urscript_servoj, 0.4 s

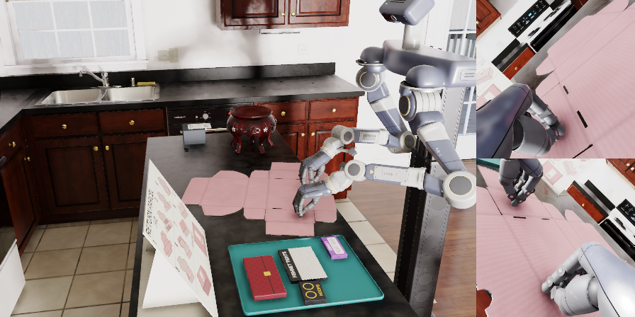R joints 31 -27 -56 117 -17 -51 -7, 362 9 17, 20 9 -98, 89 39 22, 0, tips 13 48 120, 24 44 123, 4 53 126, -12 51 122, -27 53 109. L joints 95 49 -123 116 14 -38 32, 433 197 16, 26 -7 -96, -93 27 -27, 0, tips 10 -49 120, 18 -45 123, 5 -53 125, -12 -51 122, -27 -53 110. Torso joints 676. Base. Camera 759 1513 750, -8 -93 -37, -100 9 -2
servoj([0.5415, -0.4696, -0.9830, 2.0478, -0.2958, -0.8986, -0.1273]) # right
rq_move(255) # right
set_thumb([0.013, 0.048, 0.120]) # right
set_index([0.024, 0.044, 0.123]) # right
set_middle([0.004, 0.053, 0.126]) # right
set_ring([-0.012, 0.051, 0.122]) # right
set_little([-0.027, 0.053, 0.109]) # right
servoj([1.6609, 0.8479, -2.1388, 2.0223, 0.2399, -0.6588, 0.5671]) # left
rq_move(255) # left
set_thumb([0.010, -0.049, 0.120]) # left
set_index([0.018, -0.045, 0.123]) # left
set_middle([0.005, -0.053, 0.125]) # left
set_ring([-0.012, -0.051, 0.122]) # left
set_little([-0.027, -0.053, 0.110]) # left
set_torso([0.676])
set_base([0.000, 0.000, 0.0000])

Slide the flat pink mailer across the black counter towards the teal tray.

servoj([0.5421, -0.4663, -0.9765, 2.0393, -0.2859, -0.9038, -0.1305]) # right
set_thumb([0.012, 0.043, 0.121]) # right
set_index([0.024, 0.050, 0.125]) # right
set_middle([0.004, 0.050, 0.125]) # right
servoj([1.6467, 0.8387, -2.1350, 2.0050, 0.2434, -0.6586, 0.5668]) # left
rq_move(254) # left
set_thumb([0.017, -0.065, 0.112]) # left
set_index([0.021, -0.037, 0.120]) # left
set_middle([0.004, -0.044, 0.122]) # left
set_little([-0.028, -0.053, 0.109]) # left
set_base([0.000, 0.000, -0.0004])
